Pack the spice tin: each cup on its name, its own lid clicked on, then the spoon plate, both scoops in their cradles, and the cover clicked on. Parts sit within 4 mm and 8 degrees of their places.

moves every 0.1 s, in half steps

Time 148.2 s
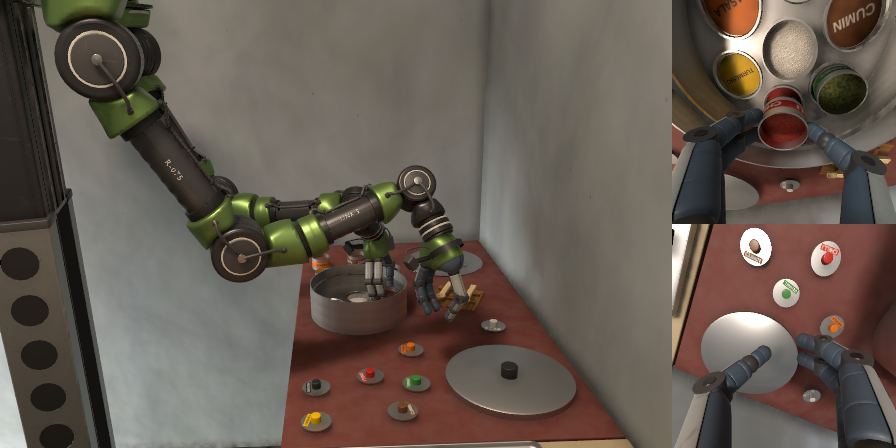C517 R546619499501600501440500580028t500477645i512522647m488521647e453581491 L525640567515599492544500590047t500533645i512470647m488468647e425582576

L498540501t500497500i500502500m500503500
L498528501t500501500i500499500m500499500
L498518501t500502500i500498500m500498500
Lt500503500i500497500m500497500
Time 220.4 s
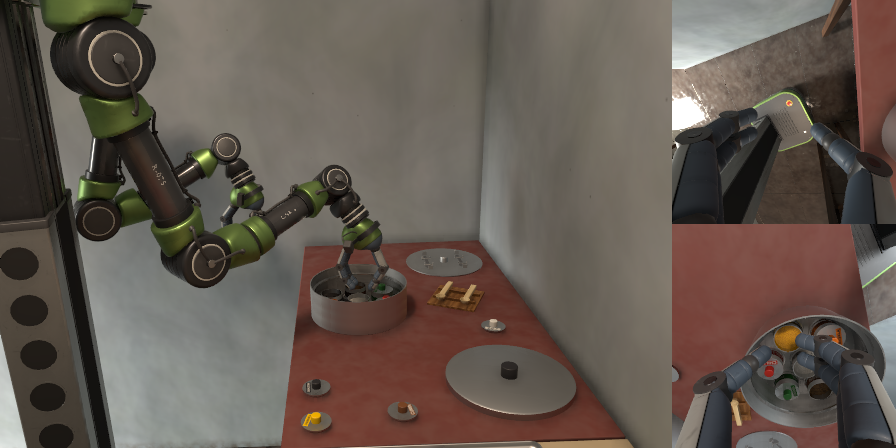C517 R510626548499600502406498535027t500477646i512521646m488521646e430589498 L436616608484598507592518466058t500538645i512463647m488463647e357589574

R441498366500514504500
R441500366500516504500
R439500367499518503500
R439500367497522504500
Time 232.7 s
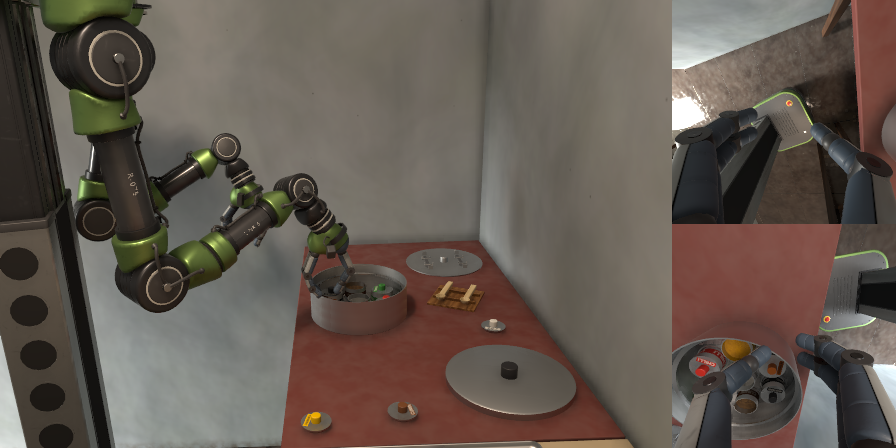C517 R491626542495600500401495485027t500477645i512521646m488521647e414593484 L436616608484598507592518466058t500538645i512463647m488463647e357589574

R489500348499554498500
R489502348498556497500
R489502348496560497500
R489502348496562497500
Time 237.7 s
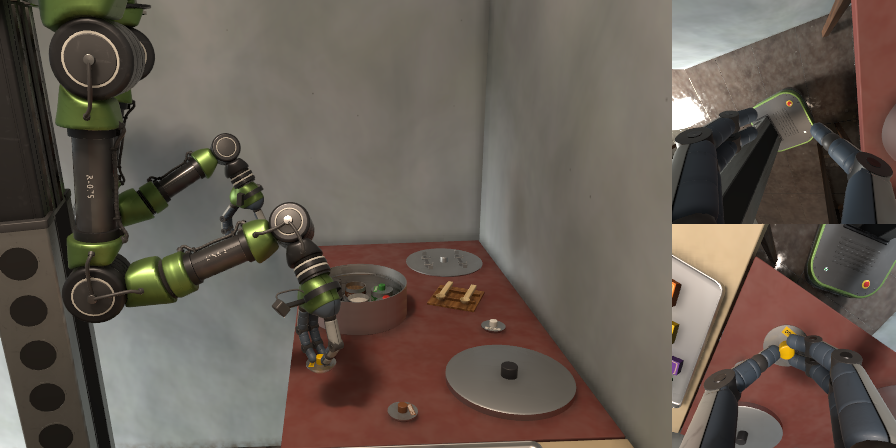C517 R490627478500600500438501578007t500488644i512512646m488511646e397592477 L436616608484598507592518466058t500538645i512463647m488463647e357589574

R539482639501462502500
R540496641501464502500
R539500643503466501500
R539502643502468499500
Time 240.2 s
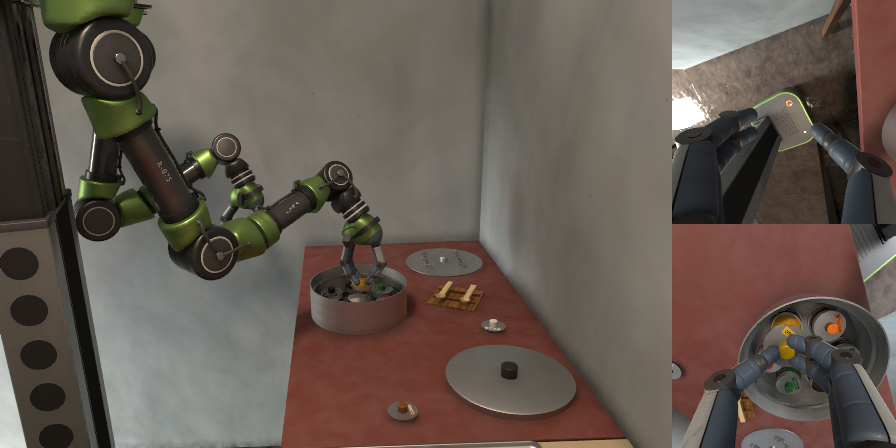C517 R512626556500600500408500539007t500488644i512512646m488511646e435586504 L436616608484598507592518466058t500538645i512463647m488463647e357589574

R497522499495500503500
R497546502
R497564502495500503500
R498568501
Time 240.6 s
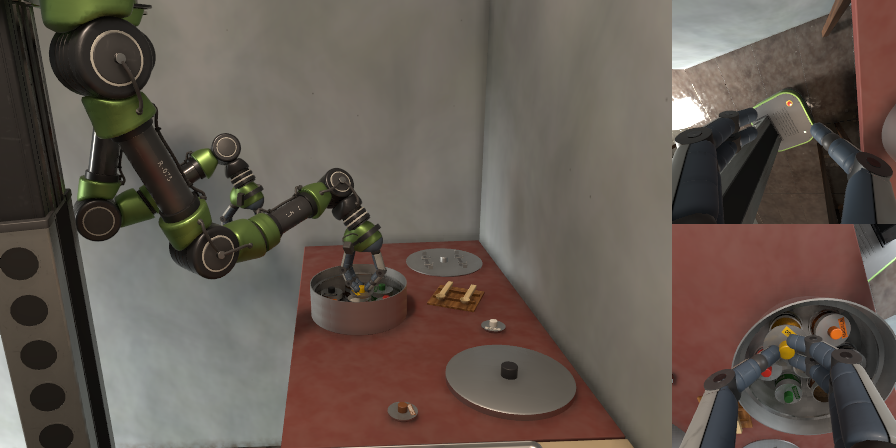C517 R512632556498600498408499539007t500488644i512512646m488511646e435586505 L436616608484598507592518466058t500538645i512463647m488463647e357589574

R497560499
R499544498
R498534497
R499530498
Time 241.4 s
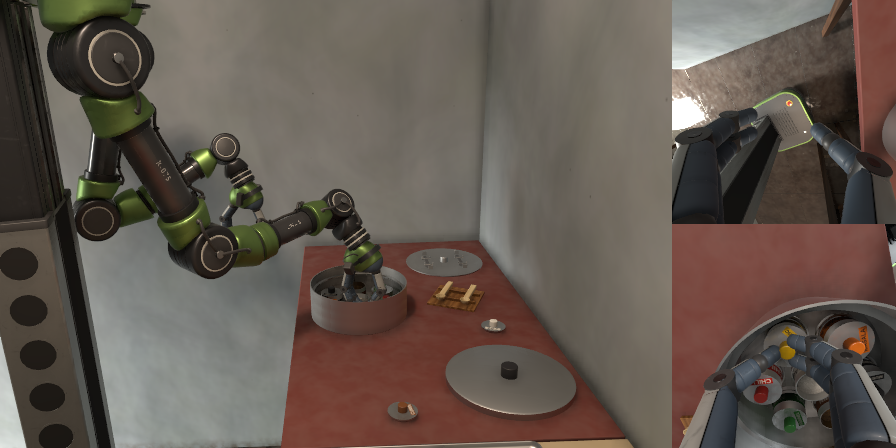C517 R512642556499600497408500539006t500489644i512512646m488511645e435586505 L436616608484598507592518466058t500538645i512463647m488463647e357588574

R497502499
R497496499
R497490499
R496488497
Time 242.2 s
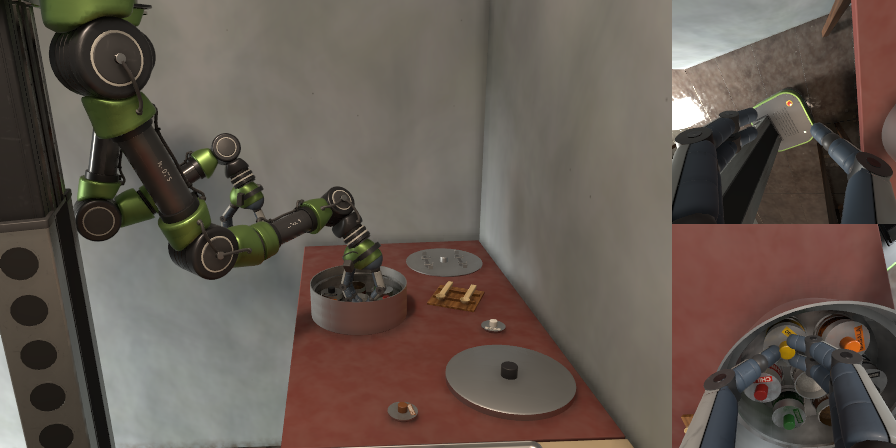C517 R511641556498600497408499539006t500488644i512512646m488512646e435586504 L436616608484598507592518466058t500538645i512463647m488463647e357589574

hold
hold
R500504500t500506498i500494498m500495498
R499508498t500501500i500499500m500499500
Rt500499500i500502500m500502500
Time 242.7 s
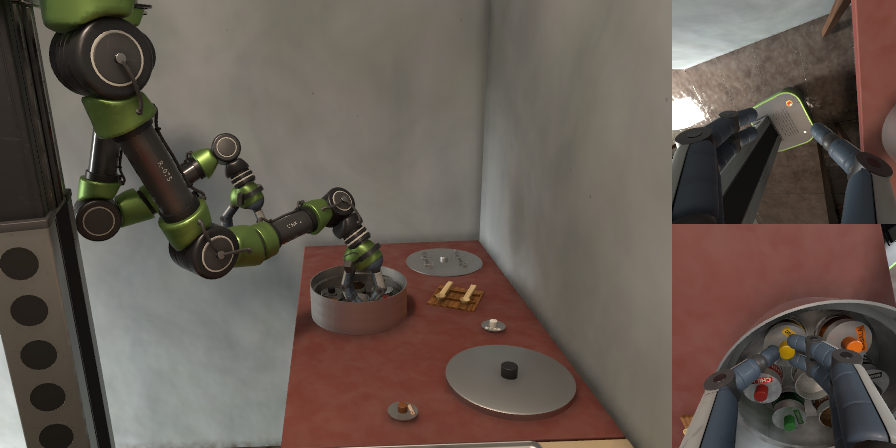C517 R512642556498600497408499539008t500487645i512512646m488512646e435586504 L436616608484598507592518466058t500538645i512463647m488463647e357589574

Rt500498500i500503500m500503500
Rt500497500
Rt500498500m500502500
Rt500498500
hold
R499492498t500493500i500506500m500507500
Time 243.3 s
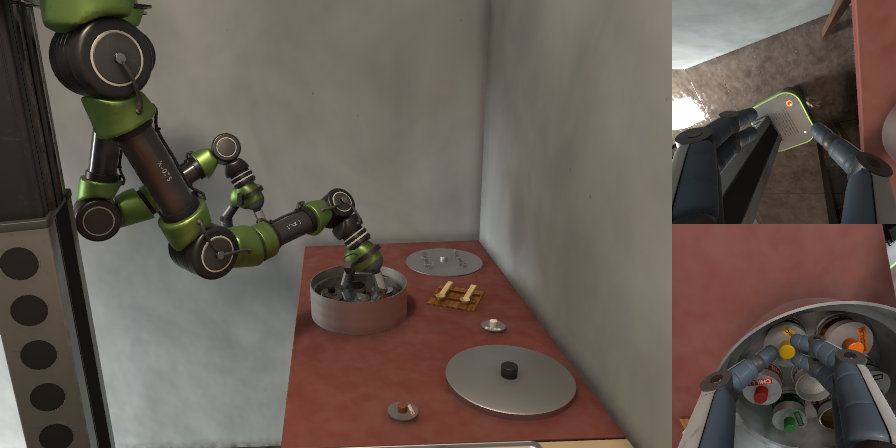C517 R512642556498600497408499539013t500485645i512515646m488515646e435586504 L436616608484598507592518466058t500538645i512463647m488463647e357589574

R499480498t500491501i500508500m500508501
R499456494i500506500
R499428482500498500500t500497500i500502500m500502500
R502416455
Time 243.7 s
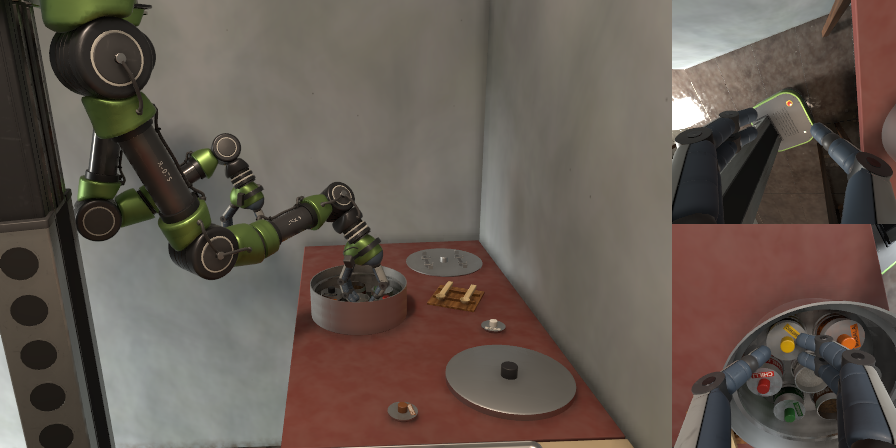C517 R512636555498600497408499539029t500477645i512522646m488522646e434586504 L436616608484598507592518466058t500538645i512463647m488463647e357589574

R505426419502502499500t500501500
R507450389502506499500
R508474367502512499500
R508488358502514499500
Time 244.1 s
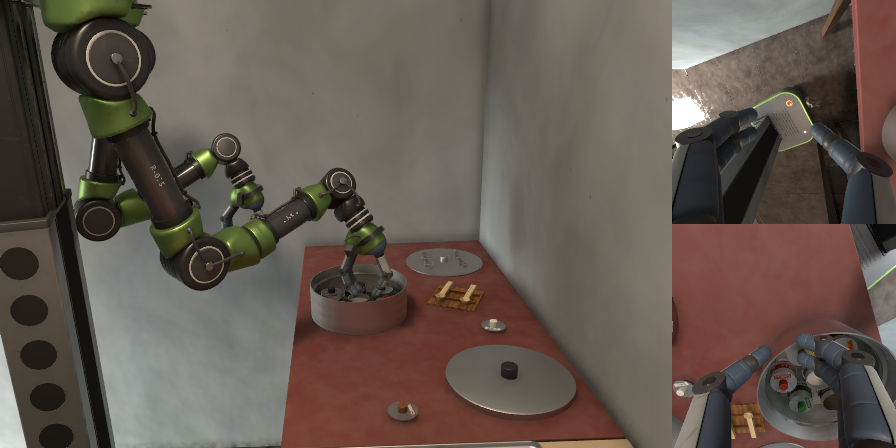C517 R513627540498600498409499541027t500477645i512522646m488521646e431589497 L436616608484598507592518466058t500538645i512463647m488463647e357589574

R509496355501516497500
R509500355501518497500
R510504357501518497500
R507520368501518497500
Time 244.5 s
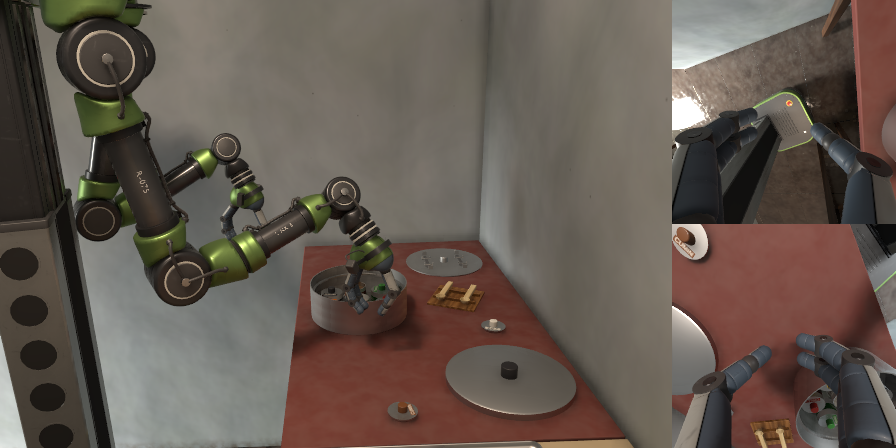C517 R515627517499600499413500550027t500478645i512522646m488521646e425591488 L436616608484598507592518466058t500538645i512463647m488463647e357589574

R505546390501514497500
R502560421
R500560454
R500542479
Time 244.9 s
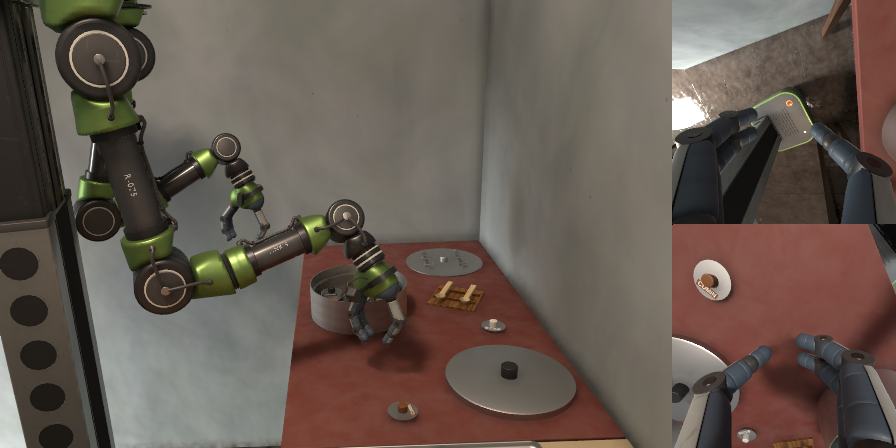C517 R516634502500600500416500555027t500478645i512521646m488521646e420592484 L436616608484598507592518466058t500538645i512463647m488463647e357589574

R499524494
hold
hold
hold
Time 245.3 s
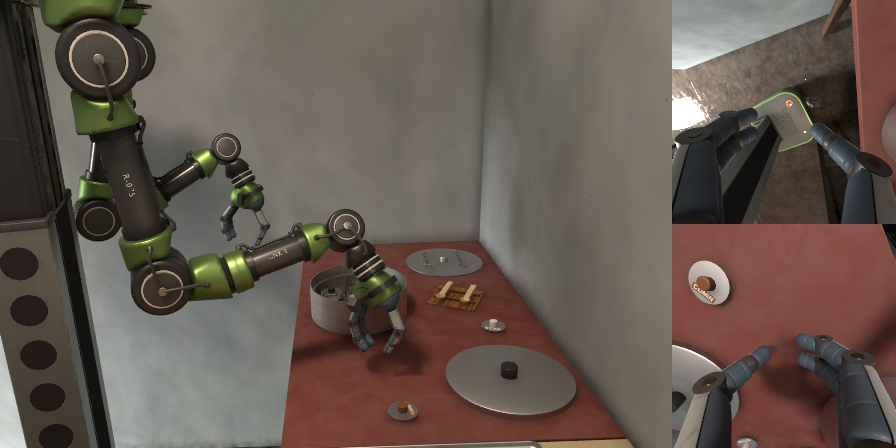C517 R516638501500600500416500555027t500478645i512521646m488521646e420592483 L436616608484598507592518466058t500538645i512463647m488463647e357589574

hold
hold
R498498501
R499498503
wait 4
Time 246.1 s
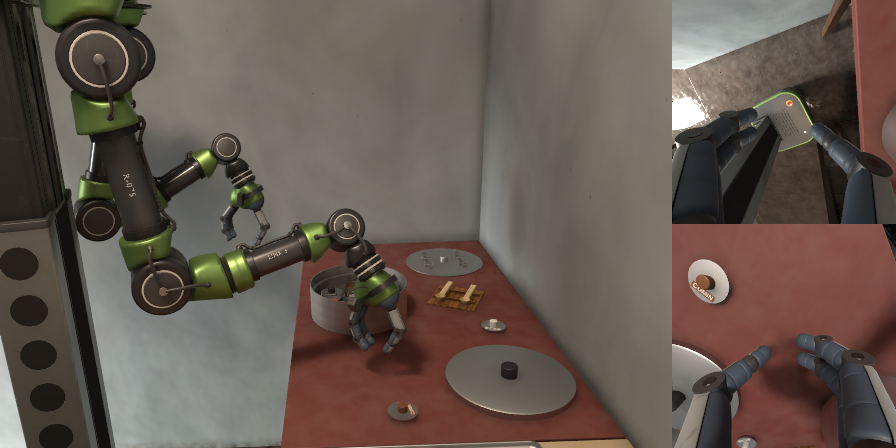C517 R516638501500600500416500555027t500478645i512521646m488521646e420592483 L436616608484598507592518466058t500538645i512463647m488463647e357589574

B505502500
B514505500
B525508500
B534511501
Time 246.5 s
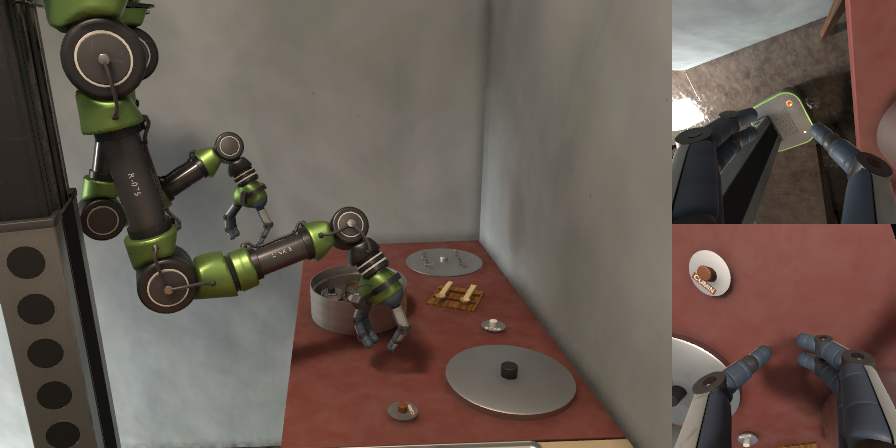C517 R519637504501600500416501555027t500478645i512521646m488521646e424592486 L440616610484598508592517466058t500538645i512463647m488463647e361589577

B543514501
B550517501
B557519501
B561520501
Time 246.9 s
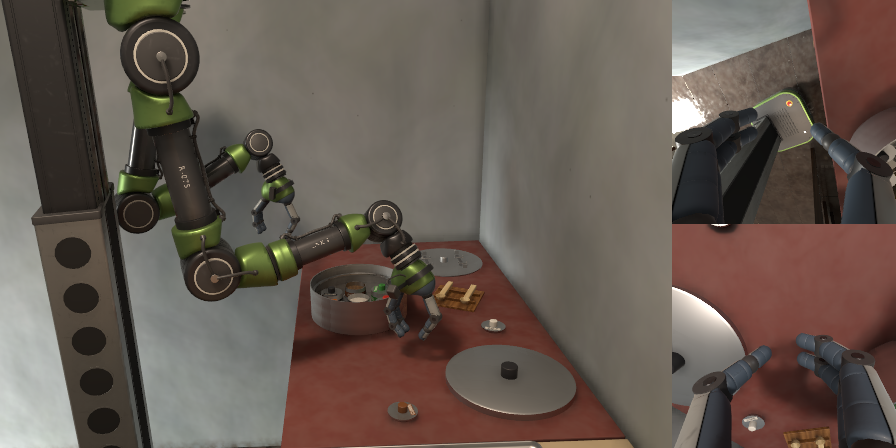C517 R538638516500600500416500555027t500478645i512521646m488521646e442592498 L458616622484598507592518466058t500538645i512463647m488463647e378589588

B564521501
B564522501
B564522501
B561520501
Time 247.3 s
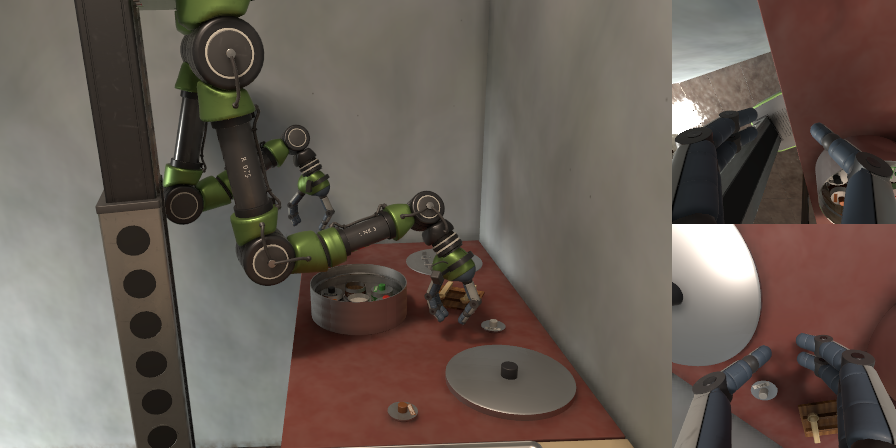C517 R561638532500600500416500554027t500478645i512521646m488521646e465592513 L481616638484598507592518466058t500538645i512463647m488463647e401589603

B557519501
B551517501
B544515501
B535511501
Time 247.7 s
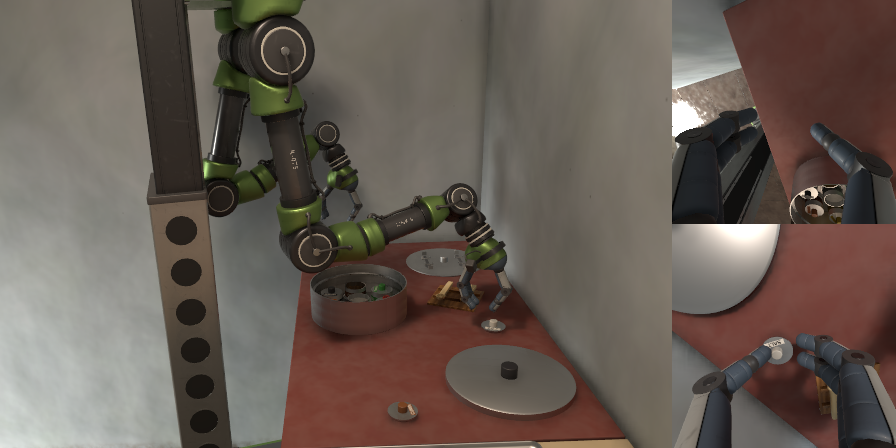C517 R580638545500600500416500554027t500478645i512521646m488521646e484592525 L500616650483598507593518467058t500538645i512463647m488463647e420589616

B526509501
B516505500
hold
hold
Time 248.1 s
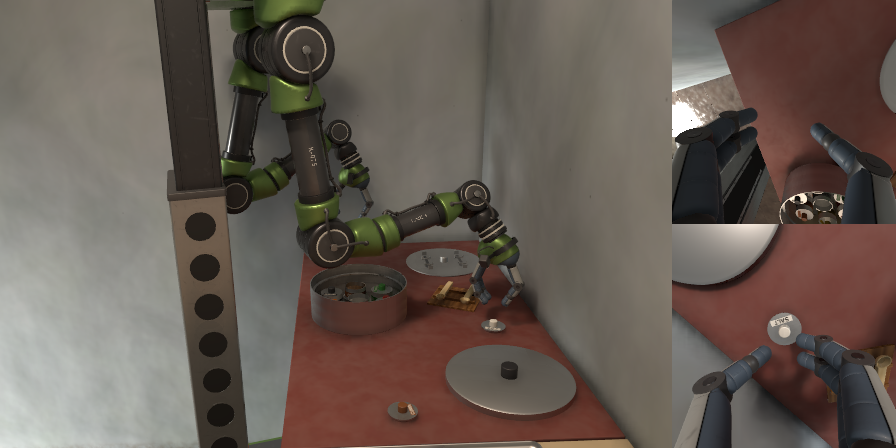C517 R587638549500600500416500554027t500478645i512521646m488521646e490592530 L506616655483598507593518467058t500538645i512463647m488463647e426588620

hold
hold
hold
hold
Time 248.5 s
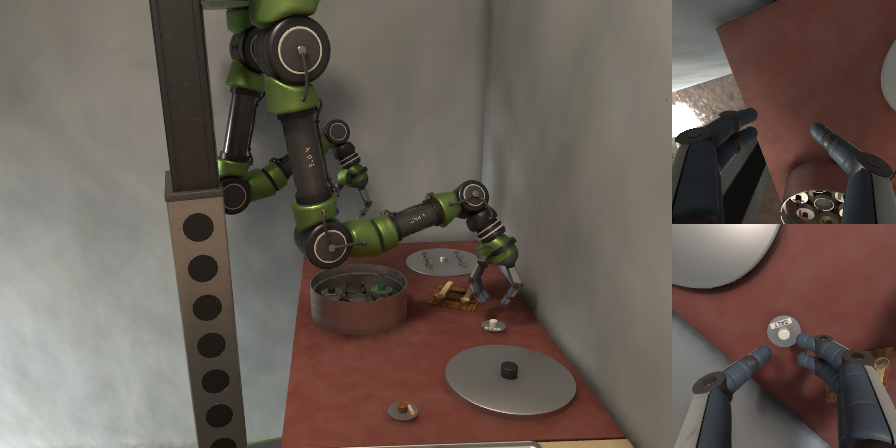C517 R586637548500600500416500554027t500478645i512521646m488521646e491592530 L506616654484598507593518467058t500538645i512463647m488463647e426589620

hold
hold
hold
hold
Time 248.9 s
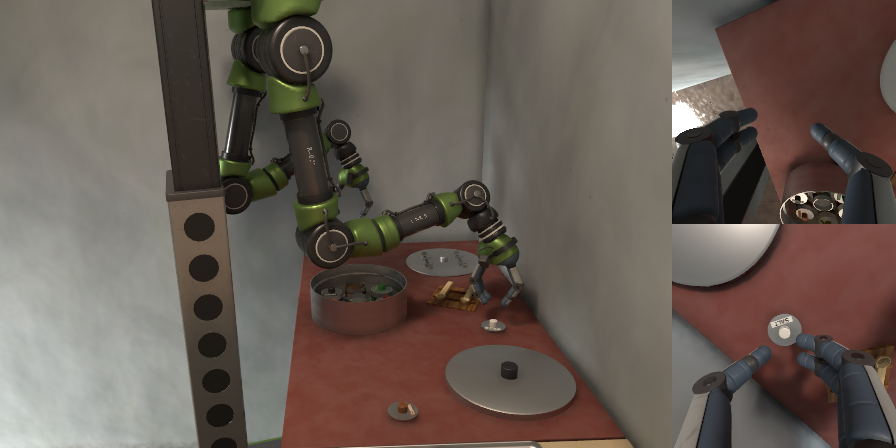C517 R587638549500600500416500554027t500478645i512521646m488521646e491592530 L506616654484598507593518467058t500538645i512463647m488463647e426589620

hold
hold
hold
hold
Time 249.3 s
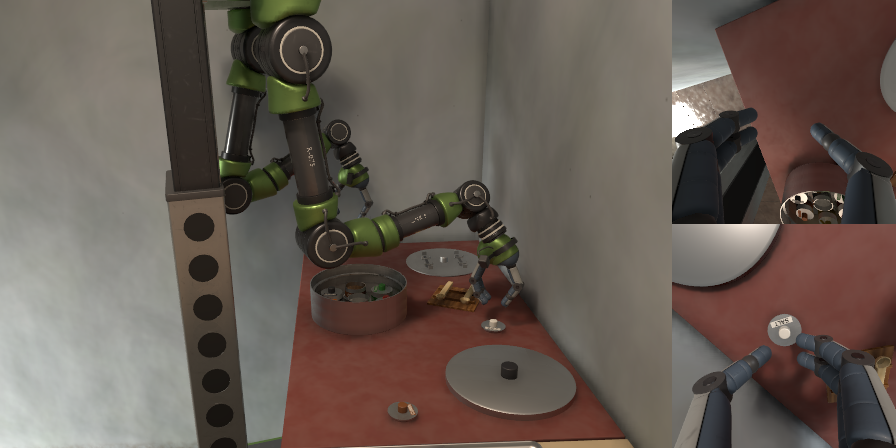C517 R587638549500600500416500554027t500478645i512521646m488521646e491592530 L506616654484598507593518467058t500538645i512463647m488463647e427589620

R499510498
R499526498t500504500i500497500m500497500
R500550496500502500500i500496500m500496500
R500564496t500504500
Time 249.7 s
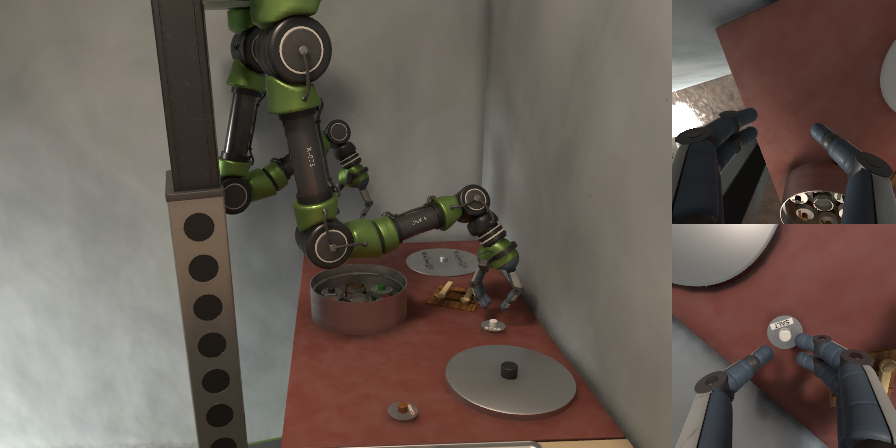C517 R587641548500600500416500554023t500480645i512519646m488520646e491592530 L506616654484598507593518467058t500538645i512463647m488463647e426589620

R498564497t500504500i500496500m500496500
R497552499t500504500i500496500m500496500
R497530499t500504500i500496500
Rt500504500i500496500m500496500
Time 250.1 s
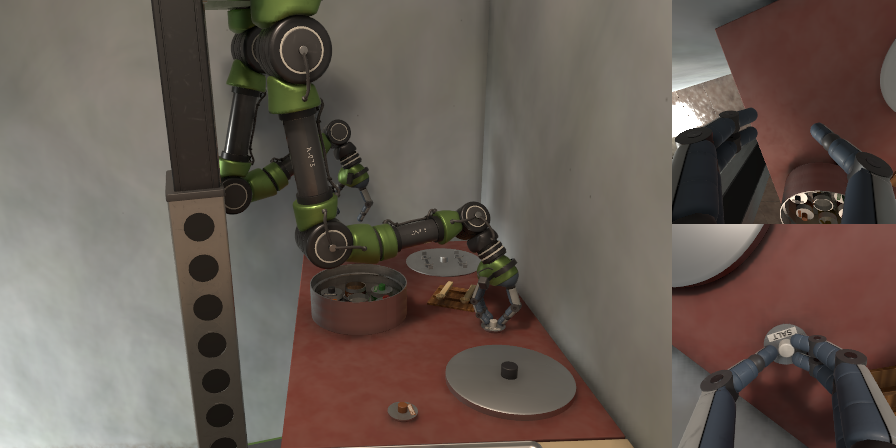C517 R587650548500600500416500555014t500485645i512515646m488515646e490592530 L506616654484598507593518467058t500538645i512463647m488463647e427589620

Rt500504500i500496500m500496500
Rt500504500i500501500
Rt500502499i500499499m500499499
Rt500507497i500494498m500495498
Rt500512494i500489496m500491496
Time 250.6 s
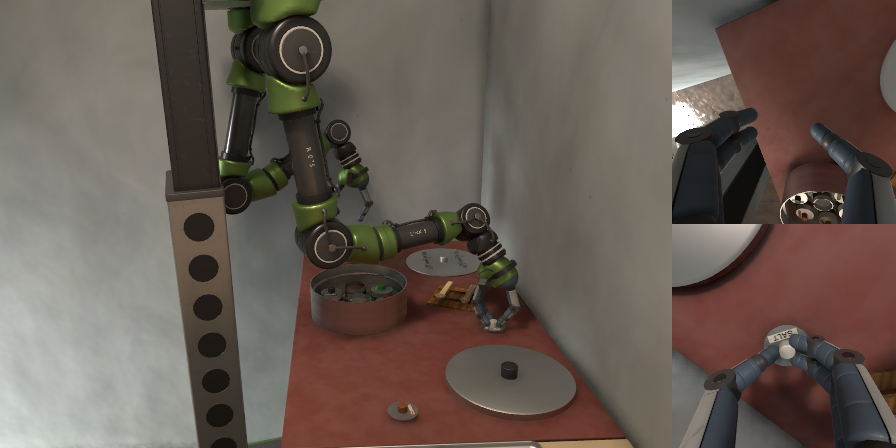C517 R587651548500600500416500555009t500488645i512513646m488513646e490592530 L506616654484598507593518467058t500538645i512463647m488463647e427589620

Rt500513494i500488496m500489496
Rt500513494
hold
R498492501
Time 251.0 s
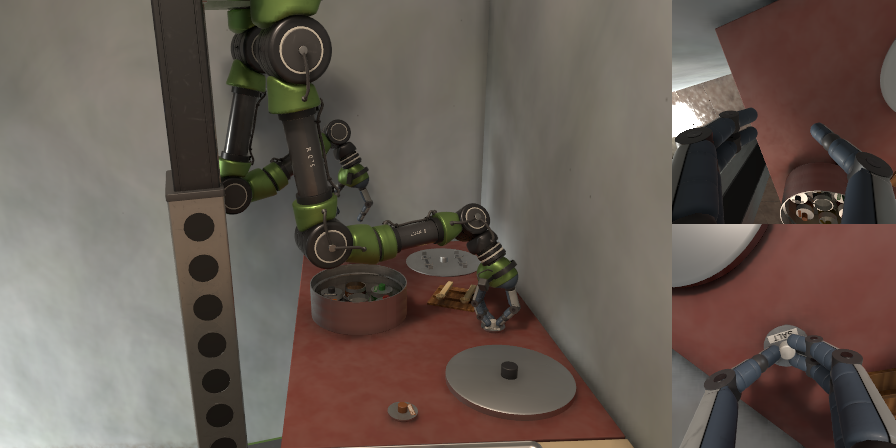C517 R587651548500600500416500555007t500489644i512512646m488512646e490592529 L506616654484598507593518467058t500538645i512463647m488463647e427589620

R500480500
R496452500500504500500
R492420502500508500500
R476396506500510500500
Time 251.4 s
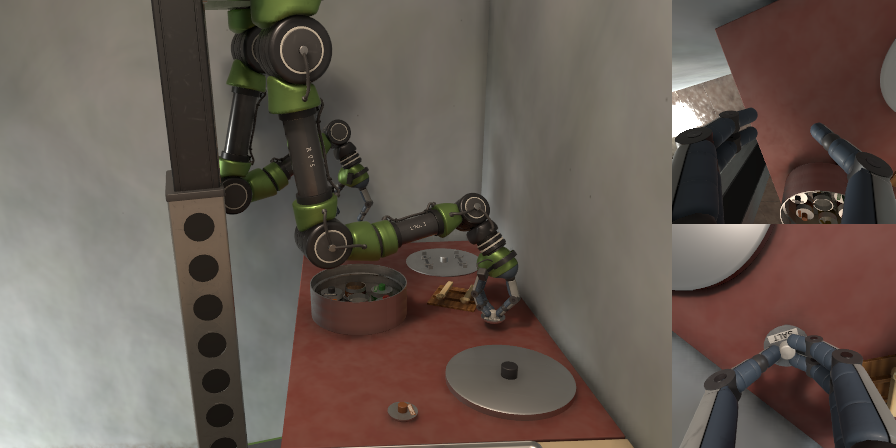C517 R586643548500600500418500557007t500489644i512512646m488512646e490592530 L506616654484598507593518467058t500538645i512463647m488463647e427589620

R453384515500510500500
R424396524501508502500
R398418534
R377448541501500502500
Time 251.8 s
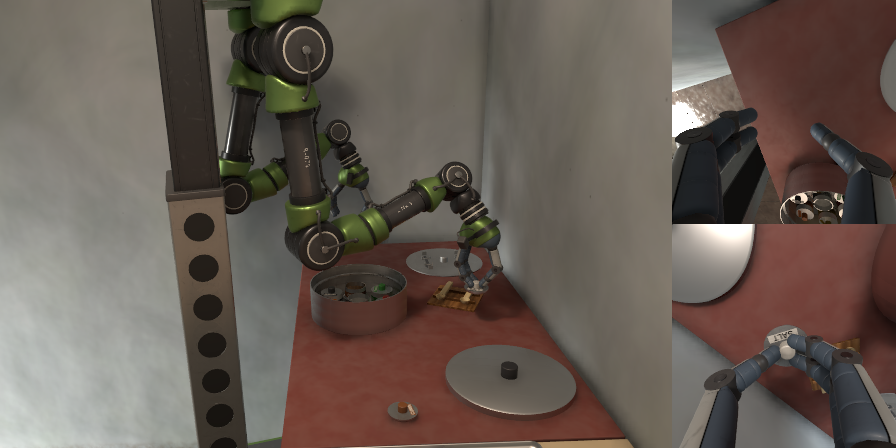C517 R574627552501600500420500560007t500489644i512512646m488512646e486593528 L506616654484598507593518467058t500538645i512463647m488463647e426589620

R365474546501496502500
R359490547498492501500
R359498547499488503500
R359502547501484502500
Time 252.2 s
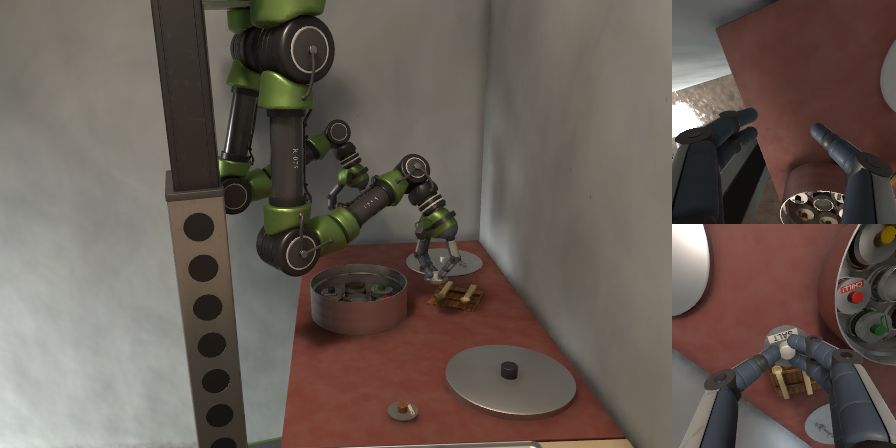C517 R552624560501600500418501557007t500489644i512512646m488512646e473592521 L506616654484598507593518467058t500538645i512463647m488463647e427589620

R359502547501480502500
R359504547501474502500
R359502547501470502500
R362502548501466502500
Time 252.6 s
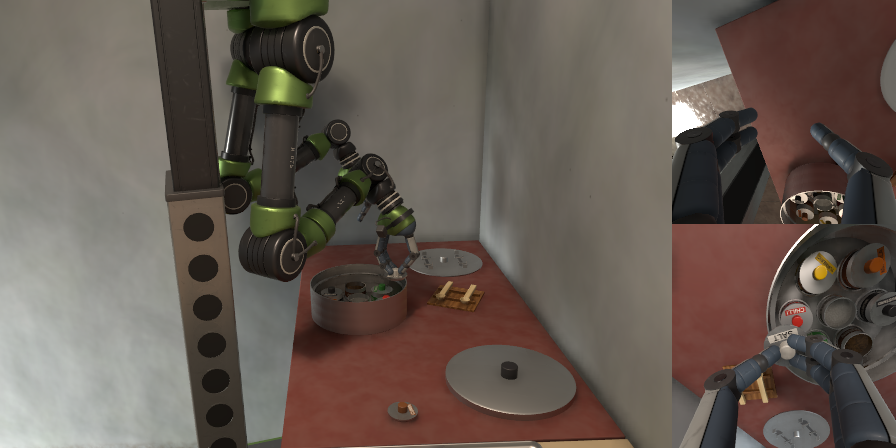C517 R530625568501600500410501545007t500489644i512512646m488512646e467590508 L506616654484598507593518467058t500538645i512463647m488463647e427589620

R369502544501464502500
R388504537501464502500
R414502527501470502500
R445502517501480502500
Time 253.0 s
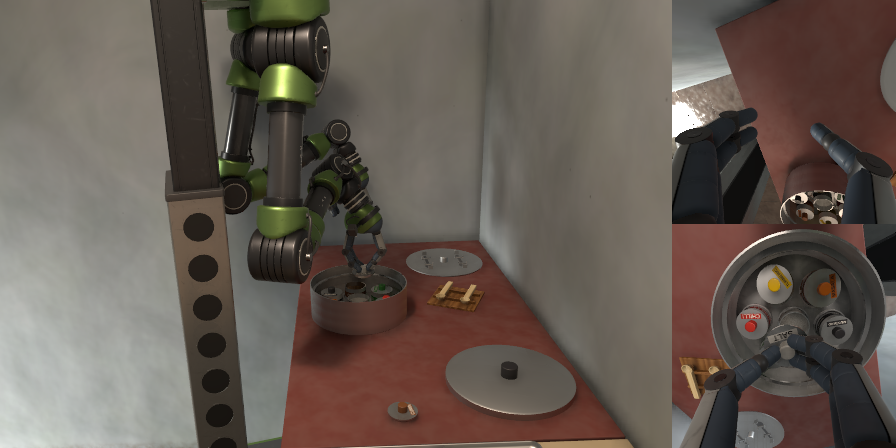C517 R512625574501600500404501527007t500489644i512512646m488512646e472588498 L506616654484598507593518467058t500538645i512463647m488463647e427589620

R471502509
hold
hold
Rt500511495
R500500500501500502500
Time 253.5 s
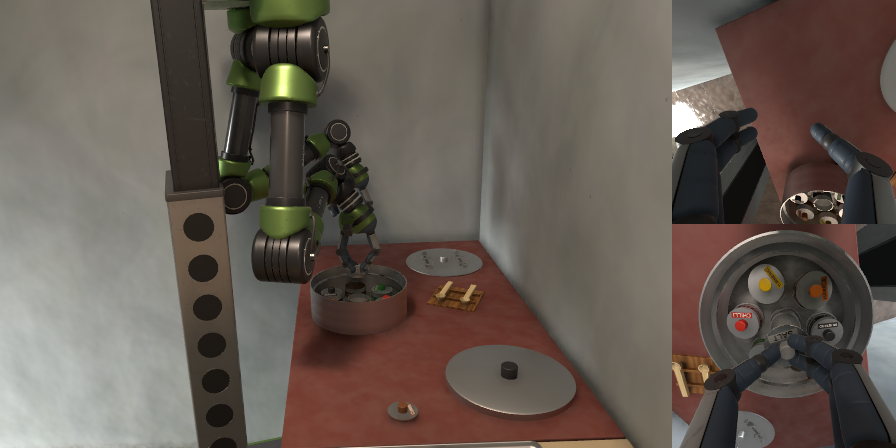C517 R510625575500600500403500525007t500489644i512512646m488512646e473588497 L506616654484598507593518467058t500538645i512463647m488463647e427589620

hold
hold
hold
R498510501497500502500
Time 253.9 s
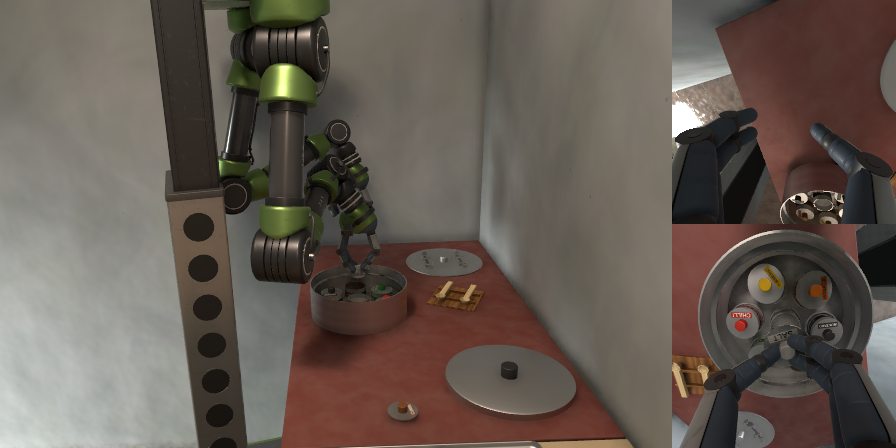C517 R510625575500600501403500525007t500489644i512512646m488512646e473588497 L506616654484598507593518467058t500538645i512463647m488463647e427589620

R500524500493500504500
R501548502491500505500
R500566500491500505500
R500570500
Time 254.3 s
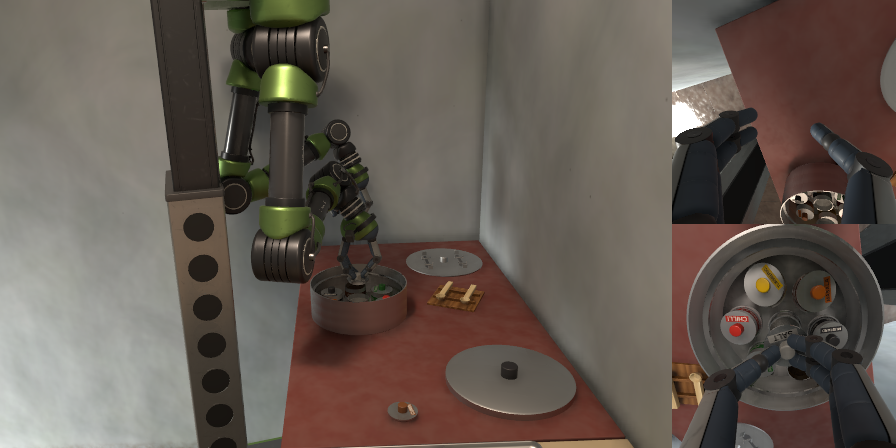C517 R510631575497600497403498525007t500489644i512512646m488512646e473589499 L506616654484598507593518467058t500538645i512463647m488463647e427589620

R499562498
R499548498
R499536498
R499532498
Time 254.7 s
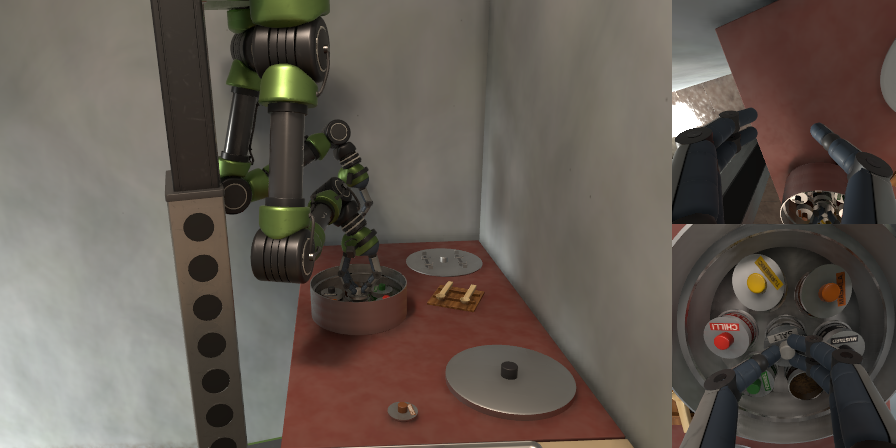C517 R510640575497600495403498525007t500489644i512512646m488512646e473588499 L506616654484598507593518467058t500538645i512463647m488463647e427589620

R500528500
R500522500
R497516499 L500500500
R497510499t500512495m500491497
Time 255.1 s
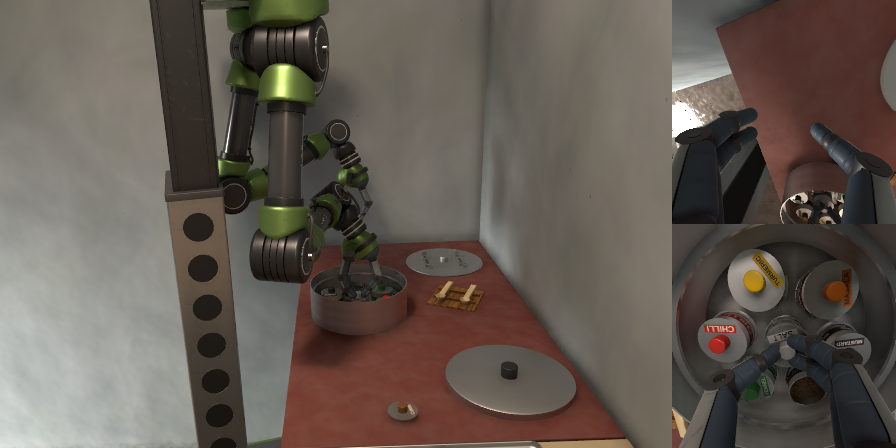C517 R510642575497600496403498525006t500489644i512512646m488512645e473588498 L506616654484598507593518467058t500538645i512463647m488463647e427588620

R499502498
R500496500
R500490500
R500488500
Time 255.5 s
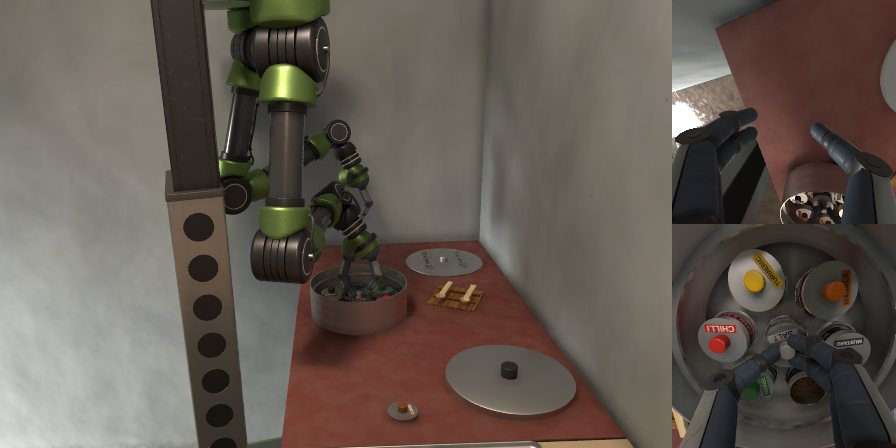C517 R510642575497600496403498525007t500489644i512512646m488512645e473588498 L506616654484598507593518467058t500538645i512463647m488463647e427589620

hold
hold
R497498499
hold
hold
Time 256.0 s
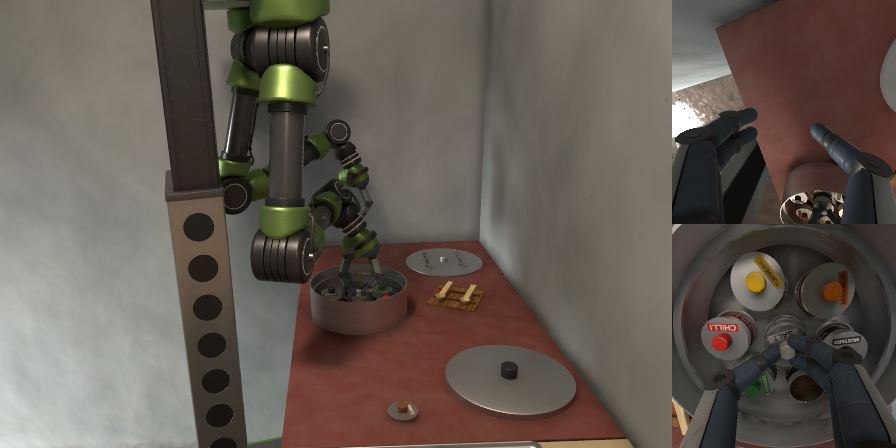C517 R510641575497600496403498525007t500489644i512512646m488512646e473588499 L506616654484598507593518467058t500538645i512463647m488463647e427589620

hold
R500504500t500509496i500492497m500492497
R500508500t500503499i500497499m500497499
R500508500t500499500i500501500m500501500
Rt500498500i500502500m500502500
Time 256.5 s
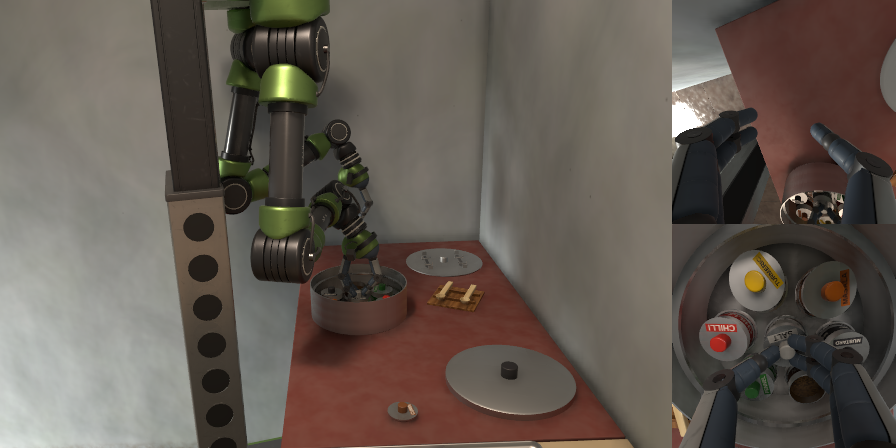C517 R510642575497600495403498525009t500488644i512513646m488513646e473588499 L506616654484598507593518467058t500538645i512463647m488463647e427589620

Rt500498500i500503500m500503500
hold
Rt500499500
hold
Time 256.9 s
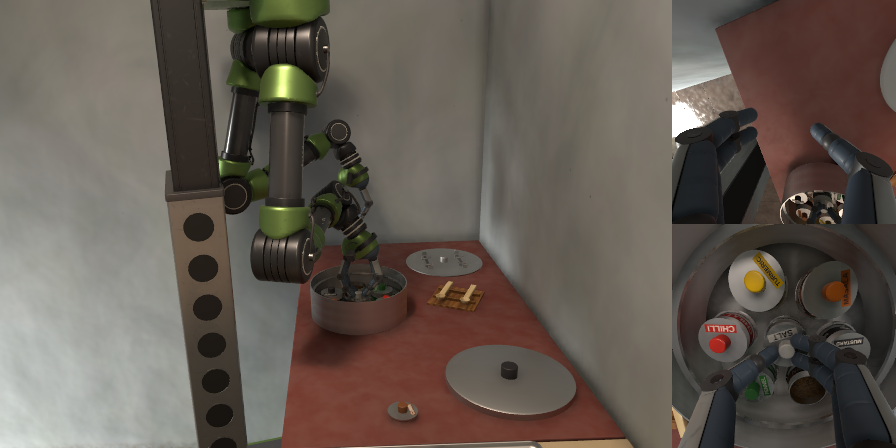C517 R510642575497600496403498525013t500486644i512516646m488515646e473588499 L506616654484598507593518467058t500538645i512463647m488463647e427589620

R499496498t500495500i500505500m500505500
R499482498t500494501m500506501
R502462495500502500500t500494501
R508432486500508500500t500496501i500502500
